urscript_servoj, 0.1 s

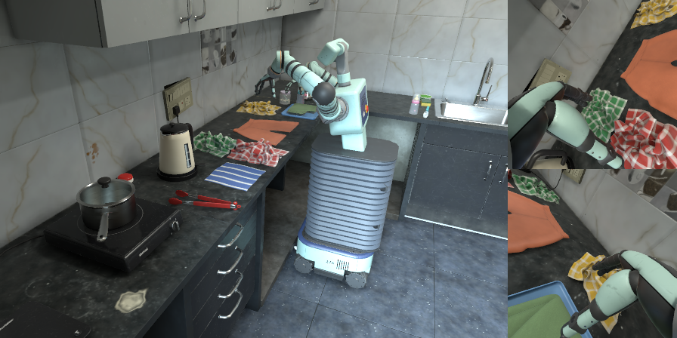R joints 12 71 29 108 127 -94 21, 457 -398 959, 1 26 -97, 87 47 13, 81, tips 13 -10 103, 18 89 104, 3 90 105. L joints 64 122 -16 123 145 -81 43, 400 301 1124, 0 0 -100, -94 34 0, 81, tips 13 10 103, 18 -89 104, 3 -89 105. Torso joints 158. Base. Camera -191 1936 1597, 33 -83 -45, -93 -38 2
servoj([0.2162, 1.2440, 0.5040, 1.8847, 2.2234, -1.6457, 0.3602]) # right
rq_move(0) # right
set_thumb([0.013, -0.010, 0.103]) # right
set_index([0.018, 0.089, 0.104]) # right
set_middle([0.003, 0.090, 0.105]) # right
servoj([1.1244, 2.1326, -0.2875, 2.1402, 2.5242, -1.4134, 0.7431]) # left
rq_move(0) # left
set_thumb([0.013, 0.010, 0.103]) # left
set_index([0.018, -0.089, 0.104]) # left
set_middle([0.003, -0.089, 0.105]) # left
set_torso([0.158])
set_base([0.000, 0.000, 0.0000])

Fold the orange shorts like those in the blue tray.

servoj([0.4699, 1.1564, 0.2520, 1.7686, 2.2037, -1.6429, 0.2607]) # right
servoj([1.1273, 2.1348, -0.2912, 2.1396, 2.5268, -1.4124, 0.7403]) # left
set_base([0.000, 0.000, -0.0002])
